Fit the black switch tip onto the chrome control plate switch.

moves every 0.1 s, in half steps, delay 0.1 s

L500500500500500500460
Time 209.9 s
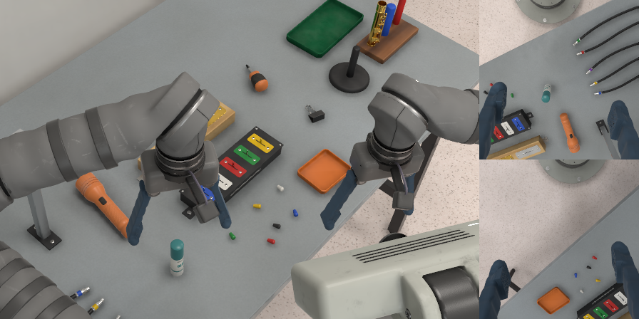C551 R569746423500600500403500475124e651699422 L493732405500600500403500475124e418687373

L511510512500494500460
L528524532500486500460
L551544560500474500500
L573562583500462500500
L585574597500454500460
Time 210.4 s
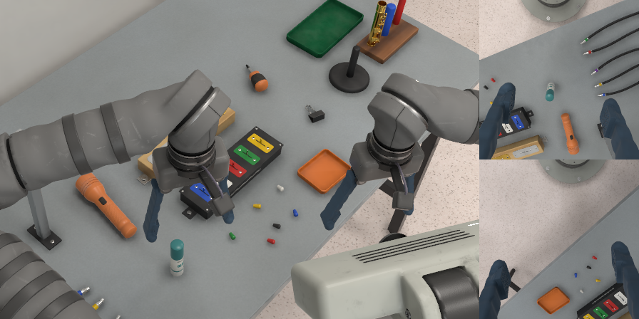C551 R569746423500600500403500475124e651699422 L498737411500600499406500466092e421688378

L593580604503452499460
L595582607503450499460
L595582607503450499460
L594582609503450499500e603562574
L594582609504450499460e607564567
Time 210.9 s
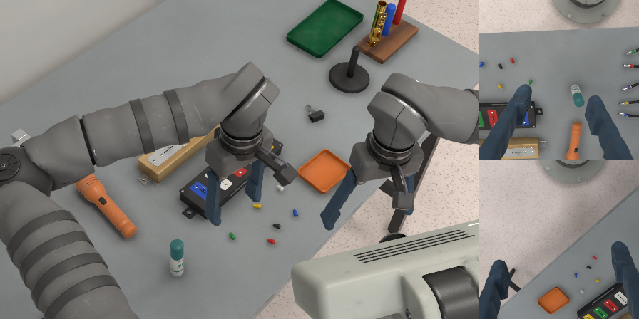C551 R569746423500600500403500475124e651699422 L516753432500600498423499437055e439697396

L596582609504450499470
L595584607504450499500
L590592601503452499500
L581606592504456499500
L564624572504466499500
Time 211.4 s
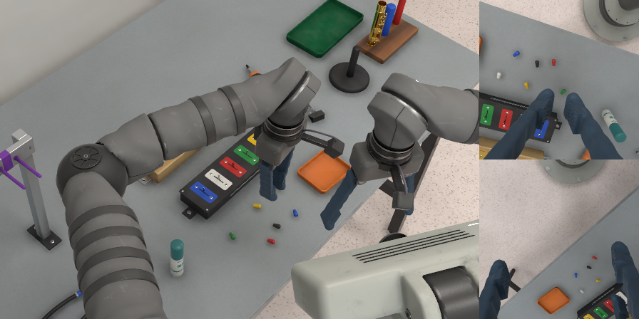C551 R569746423500600500403500475124e651699422 L535770453500600498449499414014e462708409

L543642551504476499500e570592505
L525640529e546590493
L510624514503494499500e527580487
L505588506
L499550502
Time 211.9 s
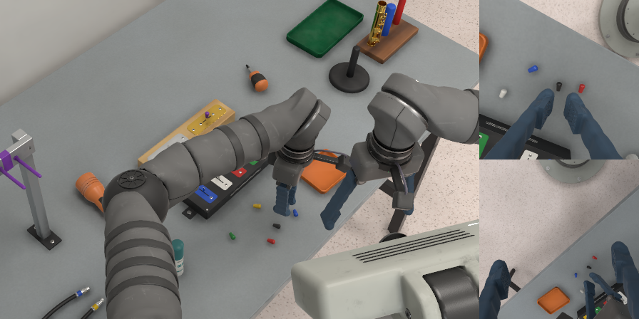C551 R569746423500600500403500475124e651699422 L542796461500600499461499408014e477724410

hold
hold
L500502500
hold
L500510500
L501546498
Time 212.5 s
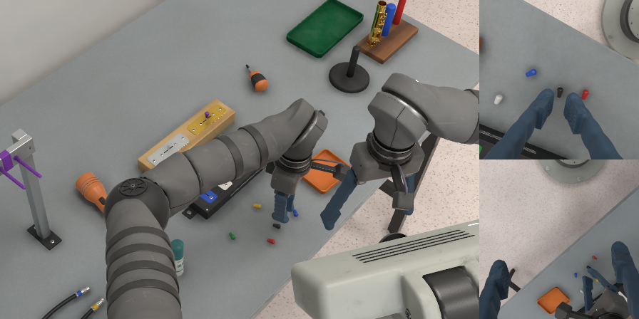C551 R569746423500600500403500475124e651699422 L542800461500600500461500408014e477728409

L499580496500502500500
L499578496
L501554498502502501500
L500530500
L500518500
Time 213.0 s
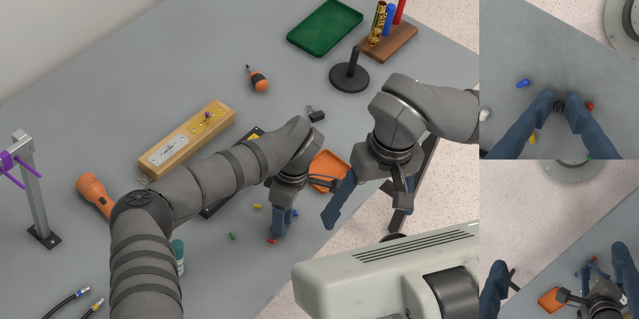C551 R569746423500600500403500475124e651699422 L542811461500600500460500408014e479734408

L500512500
hold
hold
L500514500500500500495
hold
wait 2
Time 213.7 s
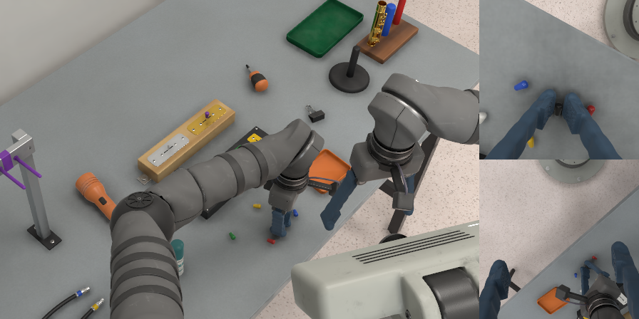C551 R569746423500600500403500475124e651699422 L542812461500600500460500408010e479735408

hold
L500512500500500500497
hold
L500508500
L500506500
L500502500
L500498500
L500494500
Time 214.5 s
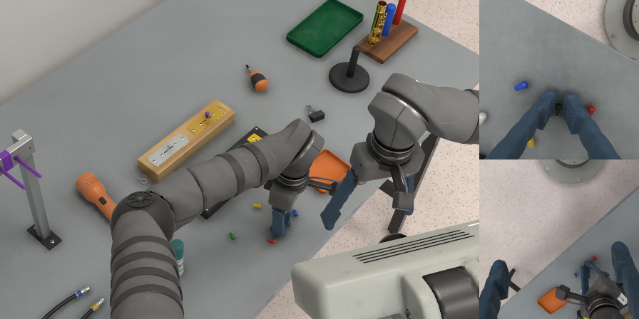C551 R569746423500600500403500475124e651699422 L543812461500600500460500408008e479735408

L500488500
L500478500
L500476500
L500480500
hold
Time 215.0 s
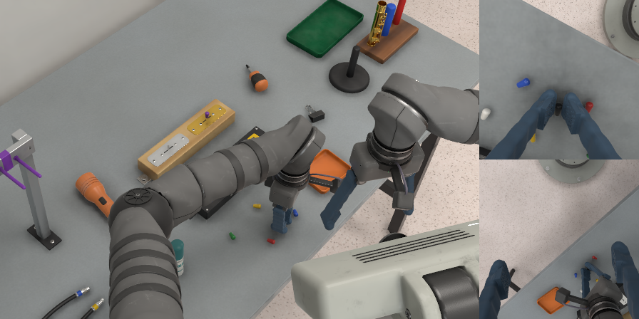C551 R569746423500600500403500475124e651699422 L543809461500600500460500408008e478733408

hold
hold
hold
L495500490500482500500e488514492
L488500477500462500500
L483500461500436500500e460518486
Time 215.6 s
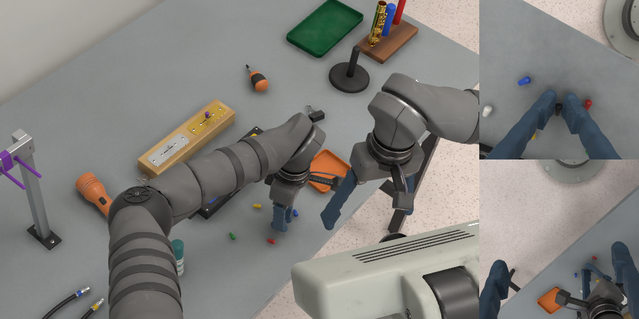C551 R569746423500600500403500475124e651699422 L542808460500600500462500408008e478733408

L480500450500420500500e453514483
L477500445500408500500e448508484
L477500440500404500500e447508482
L477502440501404496500e440510477
L478502441505408489500e428520467
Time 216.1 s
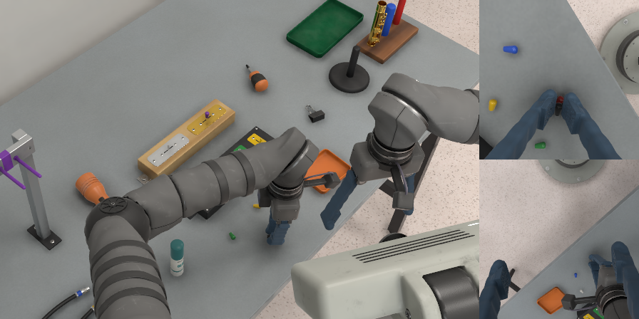C551 R569746423500600500403500475124e651699422 L538808451500600501514501401008e469736405

L482504450515420471500e402548436
L486504462527436452500
L491504476541460435500
L495500488550478427500
L499496496558492426500
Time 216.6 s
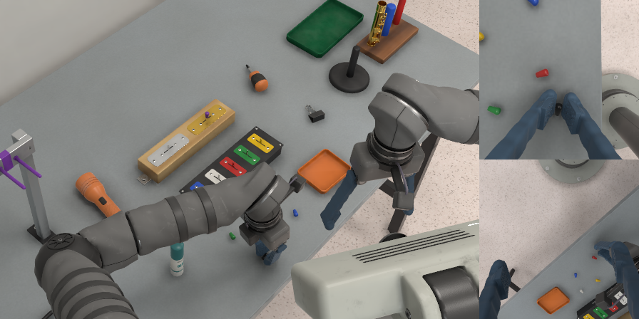C551 R569746423500600500403500475124e651700422 L535809442519597517562501422008e449746391

L500494500563498425500
L500494500565500424500
L498492499565500426500e466578312
L494494498558500434500e488560350
L492496500548498448500
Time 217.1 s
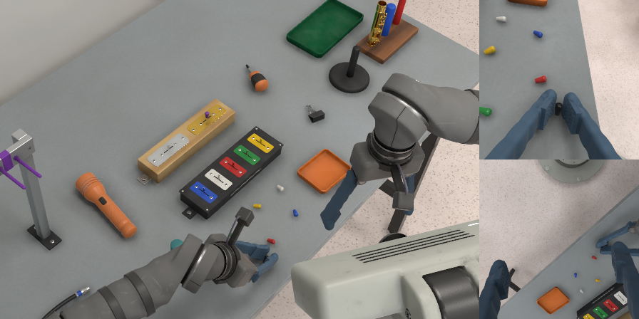C551 R569746423500600500403500475124e651700422 L536809441561561551565499424008e433765354

L491500501533496466500
L493504502
L497506501509498492500
L499508502
L499506502
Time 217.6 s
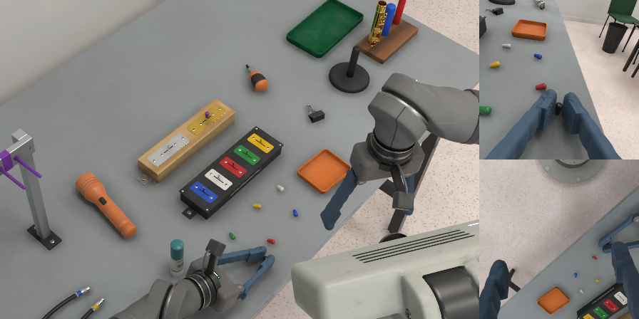C551 R569746423500600500403500475124e651699422 L535808441571533562565500424008e432770342

hold
hold
hold
L500502500500500500516
hold
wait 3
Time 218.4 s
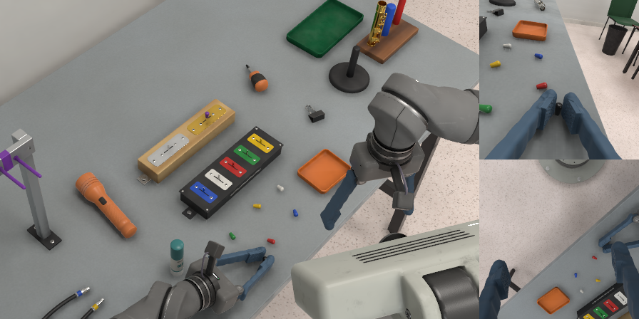C551 R569746423500600500403500475124e651699422 L535809441572532562565500424008e432769342

hold
L503500497
L503498499
L505496497494500506500
L503496499484500518500
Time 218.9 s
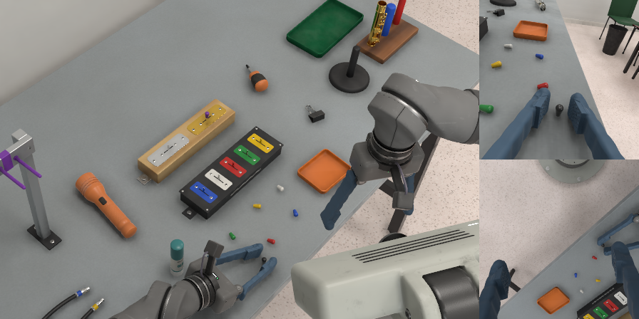C551 R569746423500600500403500475124e651699422 L535809441572532562565500424024e432769342

L500498500475500528500
L496502501470500535500
L496504501468500536500
L496502499467500538500
L497504497467500538500
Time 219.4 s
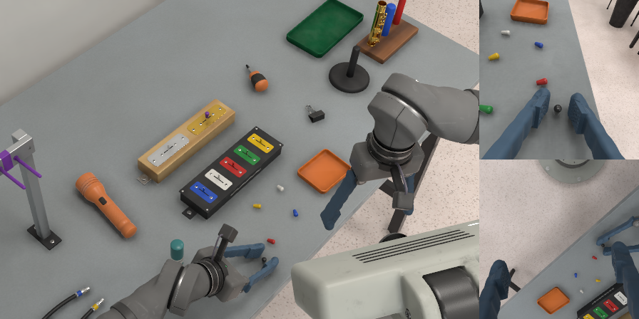C551 R569746423500600500403500475124e651699422 L535809441564553555565500424024e434770346

L494504498467500540500
L495504496467500540500
L495504496467500540500
L495504496467500538500
L495504496467500538500
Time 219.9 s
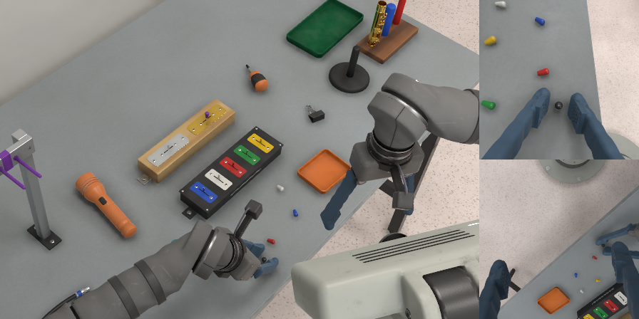C551 R569746423500600500403500475124e651699422 L534810441547579540565500424024e438764364

L497504497465500537500e544440608
L497504497465500539500e547428611
L495502496471500533500e543432593
L496500499483500522500e528452559
hold
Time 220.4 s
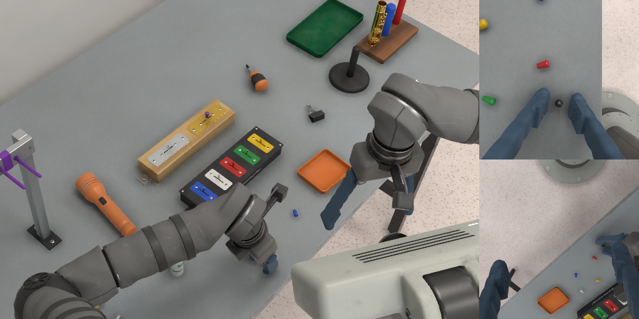C551 R569746423500600500403500475124e651699422 L534811440524595521565500424024e446753384

hold
hold
hold
L498498499499500502491
L498496499e498486508
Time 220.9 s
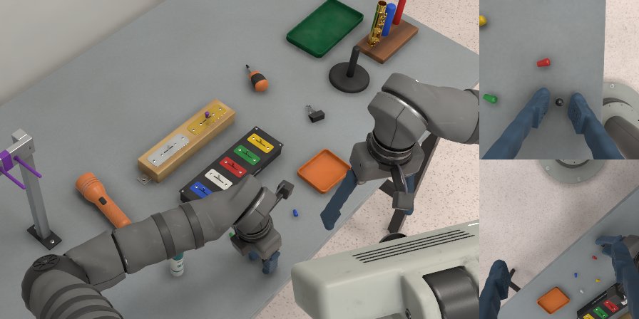C551 R569746423500600500403500475124e651699422 L533811440520597517565500424024e447750388

L500498500e497482510
L500502500e495482509
hold
L500502500
hold
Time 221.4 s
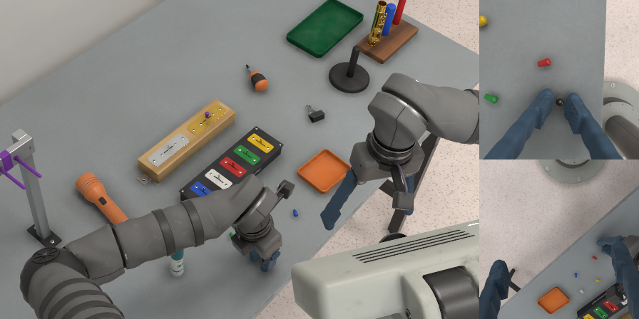C551 R569746423500600500403500475124e651699422 L533810440519597517565501424015e447747389

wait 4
L500502500
hold
hold
L500500500
hold
hold
L500500500498498499485
hold
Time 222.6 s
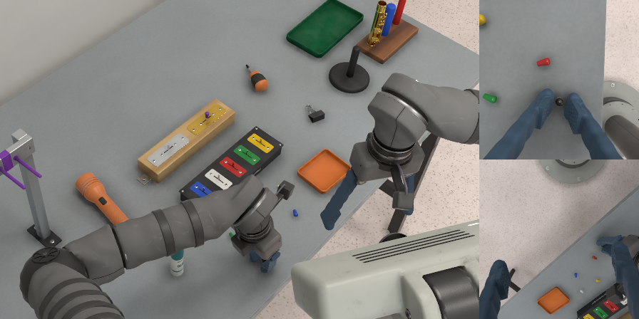C551 R569746423500600500403500475124e651699422 L533811440519597517565501424015e447747389

hold
L500500500500500500500
hold
hold
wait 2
L500496500
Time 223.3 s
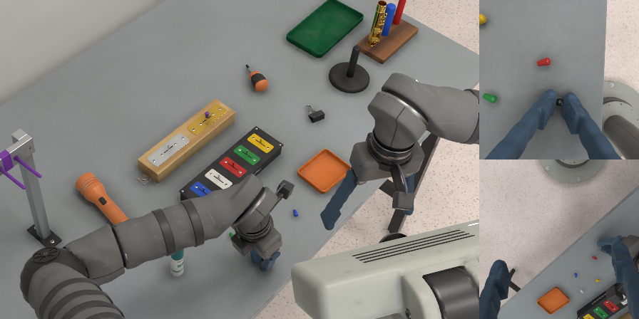C551 R569746423500600500403500475124e651699422 L533811440519597517566500424008e447747389

L500488500
L500470500
L500446500
L495416494492500491500
L491386482479498479500
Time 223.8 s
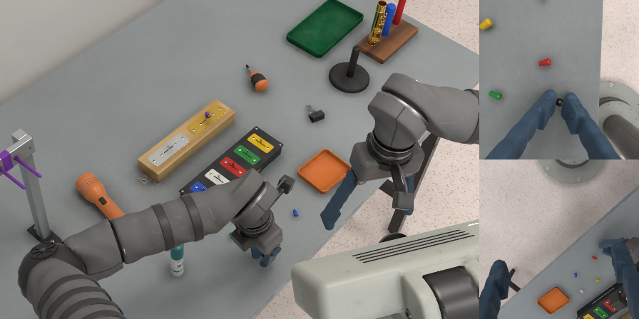C551 R569746423500600500403500475124e651699422 L533805440519597517566500425008e446745390

L484374470461494465500
L478374456444492449500
L472380447433492440500
L469384444426492433500e457516455
L467388444423494432500e469524459
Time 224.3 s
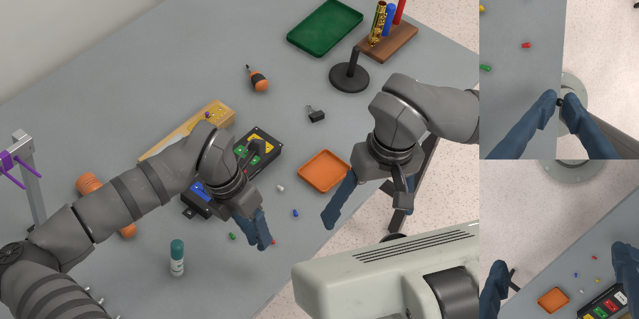C551 R569746423500600500403500475124e651699422 L529782432546588489563459434008e438739387

L467388446420494433500e480528464
L465388445418496435500
L463388445417498437500
L462386446417502437500
L462386448414504438500
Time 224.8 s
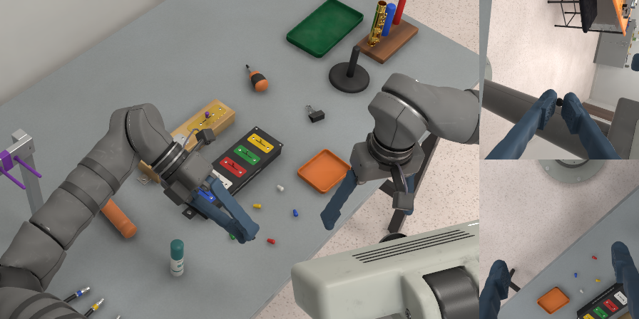C551 R569746423500600500403500475124e651699422 L522759421577544454535410474008e433744379

L459386450414508438500
L457388451414510438500
L457396457422512442500
L461412463434512450500
L472436475452510464500
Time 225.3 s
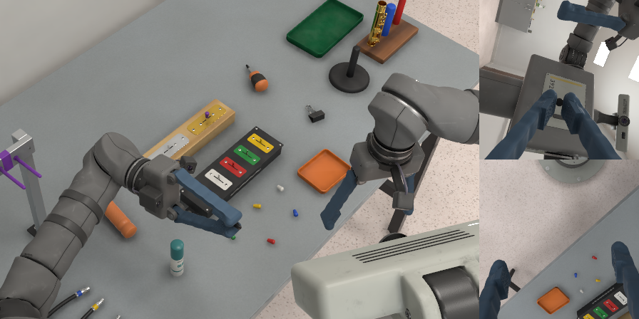C551 R569746423500600500403500475124e651699422 L514737411580480443496404528007e433754371

L483464486471506479500
hold
hold
hold
hold
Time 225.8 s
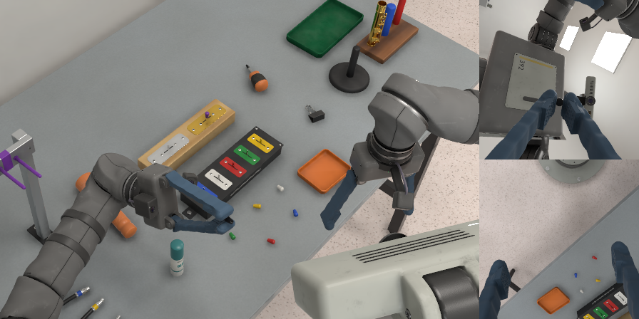C551 R569746423500600500403500475124e651699422 L512731408574461445486411543007e434759366

L505514506518496503500
L510528514539492510500
L517546526562488517500
L522558536580488525500
L524566543592490528500
L523568547596494529500
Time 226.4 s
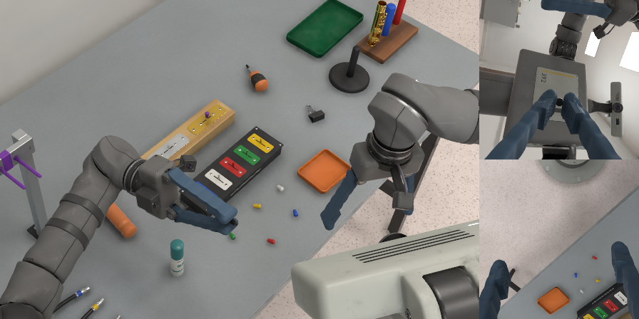C551 R569746423500600500403500475124e651699422 L514737412579483441491402516007e434755371

L523570549597500530500
L523570549597506532500
L522570551596512534500
L520568552596518536500
L518566551593524537500
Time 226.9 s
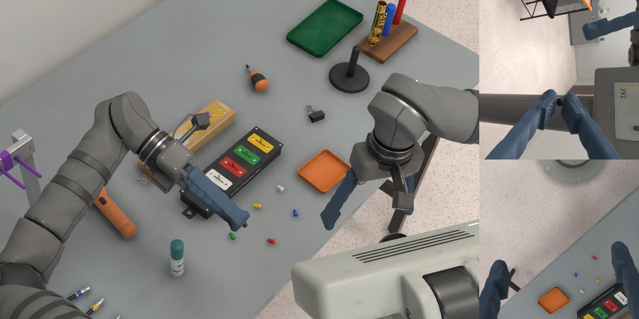C551 R569746423500600500403500475124e651699422 L519751421576538448510413451007e434742381

L518566551591528538500
L518564551588534542500
L517566553585536543500e520462536
L517580553578540545500
L516598549570540545500
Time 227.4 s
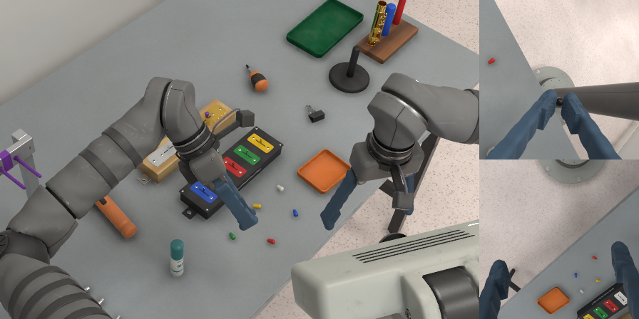C551 R569746423500600500403500475124e651699422 L523765431551582473512463408007e435732388

L512620537553532537500
L509636526536522526500
L504648514
L503650505508504507500e517574478
L500632500
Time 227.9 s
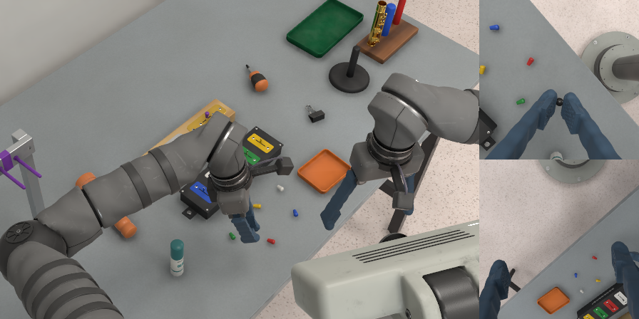C551 R569746423500600500403500475124e651699422 L525789439527596497496498400007e441734392

L499608497
L498572499
L501542498
L500522500
L500512500
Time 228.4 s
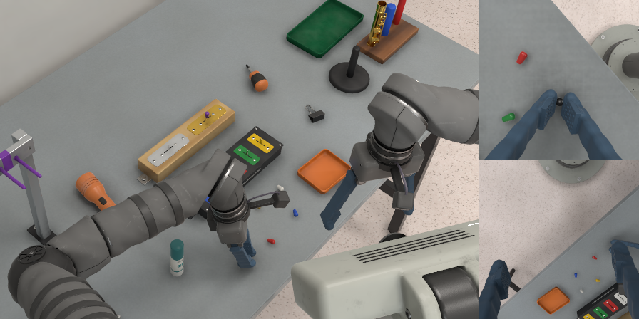C551 R569746423500600500403500475124e651699422 L525809439525597498496499400007e443744388

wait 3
L501502498500500500517
hold
hold
L500502500
hold
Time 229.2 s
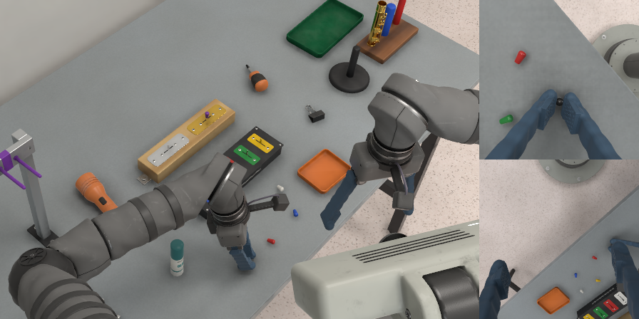C551 R569746423500600500403500475124e651699422 L525811439525597498496499400011e443745388

hold
L500498500
L500496500
L500496500501488498500
L503496499503468499500
L503498499503450499500
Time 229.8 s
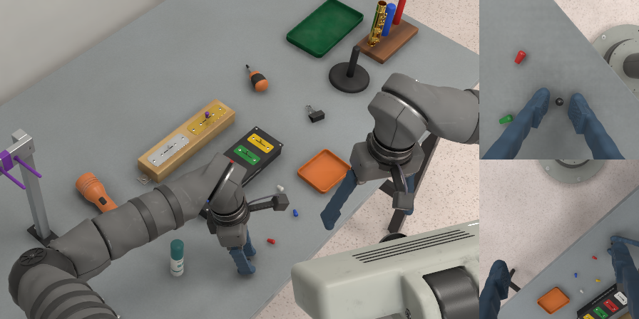C551 R569746423500600500403500475124e651699422 L525811439526597499497499400025e443745388

L503500499500440500500
L500500500500434500500
L501500498500432500500e501532477
L500500500500432500500e501524484
L501500498500432500500e500506494
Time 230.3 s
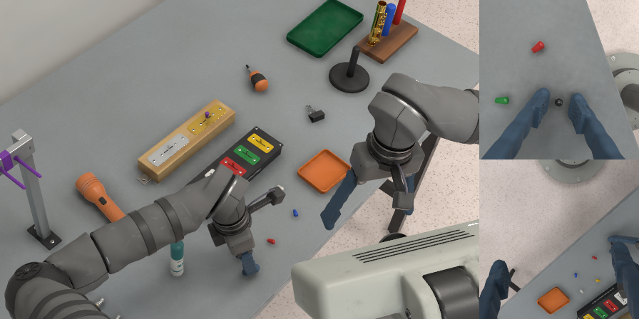C551 R569746423500600500403500475124e651699422 L526810439524597509536500407025e442750384

L500500500500434500500e496488505
L500500500500434500500e496478513
L500500500500434500500e500472521
L500500500500432500500e503468524
L501500498500444500500e506472523
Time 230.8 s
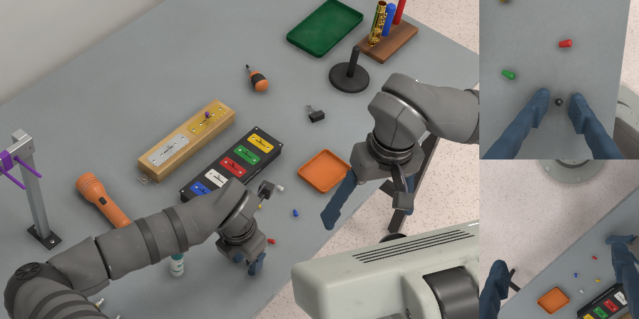C551 R569746423500600500403500475124e651699422 L526810438517597519575500434025e442749384

L500500500500464500500
hold
hold
hold
hold
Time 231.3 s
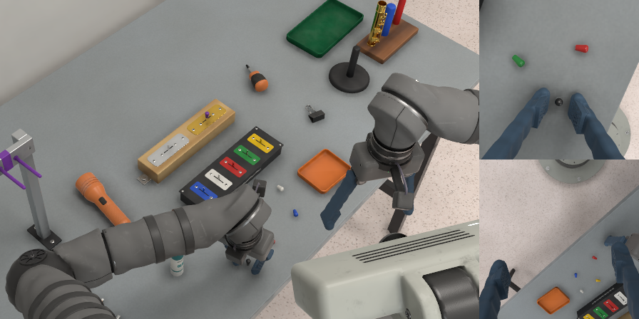C551 R569746423500600500403500475124e651699422 L526810438512597523589500454025e443745387

L500498500500500500490
Le498486508
L500500500
L500502500e497482510
Le498488506
L500502500
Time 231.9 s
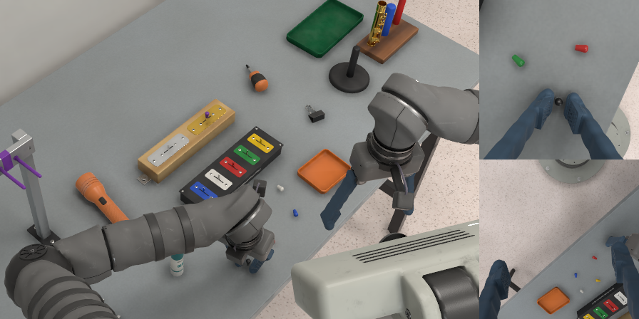C551 R569746423500600500403500475124e651699422 L526811438512597523589500454015e442743388

hold
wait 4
L498498499
hold
hold
L499502502
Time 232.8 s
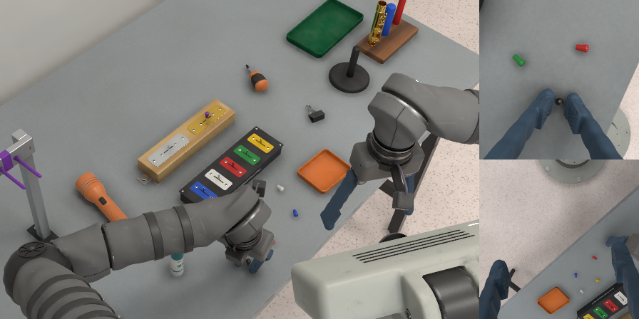C551 R569746423500600500403500475124e651699422 L526810438512597523589500454015e442742388

hold
hold
L500500500
hold
hold
L500500500500498500486
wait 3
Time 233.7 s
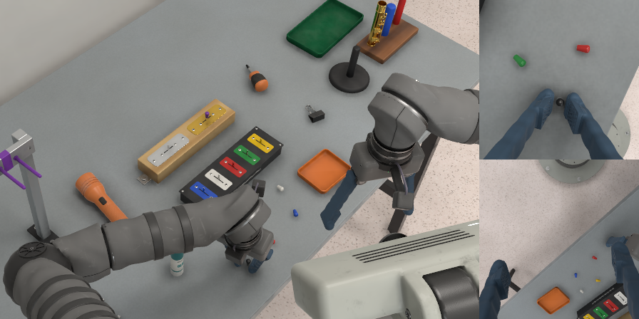C551 R569746423500600500403500475124e651699422 L525811439512597523589500455014e442742388

hold
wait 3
L500496500
L500488500
L500470500
L500446500
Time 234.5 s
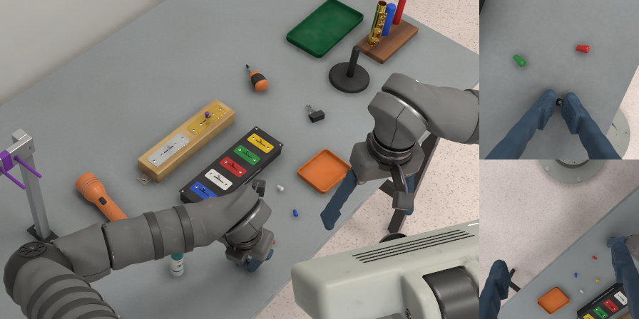C551 R569746423500600500403500475124e651699422 L526810439512597523589500455008e442742389

L499416502
L497386503
L488374517
L473376540497496501500
L454400567497492501500
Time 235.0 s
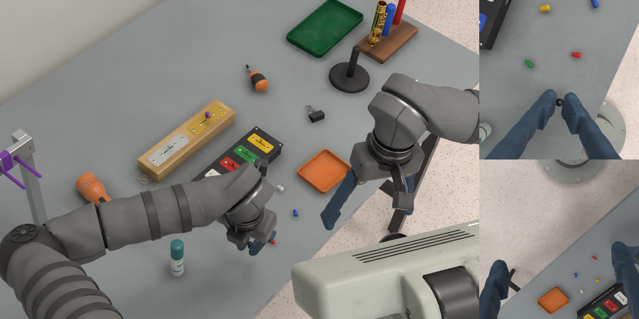C551 R569746423500600500403500475124e651699422 L525793439512596524589500455008e440733392

L438432594498488499500
L426462611500488500500
L419482621500486500500
L418492623502486501500
L417496625502486501500
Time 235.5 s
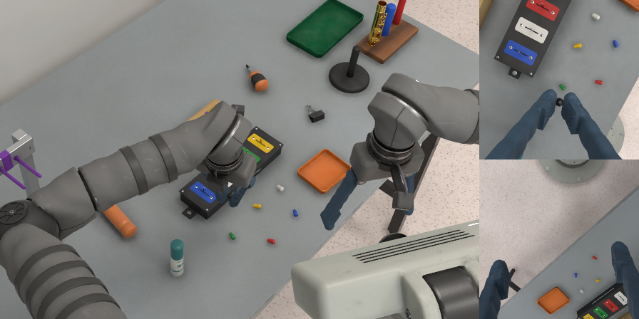C551 R569746423500600500403500475124e651699422 L513779457510597523592499461008e439723394

L417498625502486501500
L416498625502484501500
L415500627504484501500
L416504625504484501500
L422524616504486501500
